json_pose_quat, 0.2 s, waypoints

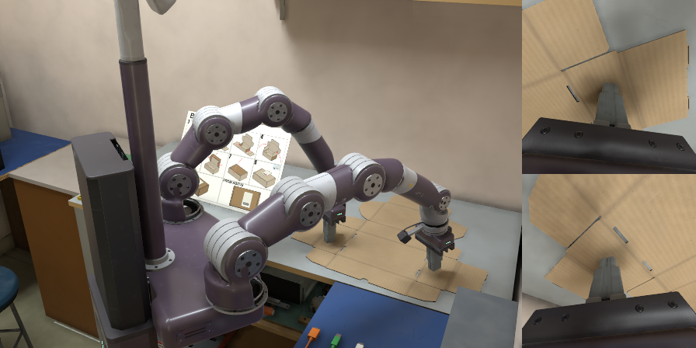R 658 -159 37, 19 1 -98, 0 100 1, 0. L 496 110 15, 3 0 -100, 1 100 0, 0. Camera -271 -989 874, 40 81 -44, 90 -44 -1
{"right": {"position": [0.658, -0.159, 0.037], "rotation": [0.097, -0.002, 0.995, 0.003], "gripper": 0.000}, "left": {"position": [0.496, 0.110, 0.015], "rotation": [0.015, 0.005, 1.000, -0.002], "gripper": 0.000}}

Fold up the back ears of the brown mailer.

{"right": {"position": [0.665, -0.159, 0.023], "rotation": [0.105, 0.002, 0.994, 0.003], "gripper": 0.005}, "left": {"position": [0.496, 0.111, 0.015], "rotation": [0.014, 0.005, 1.000, -0.002]}}
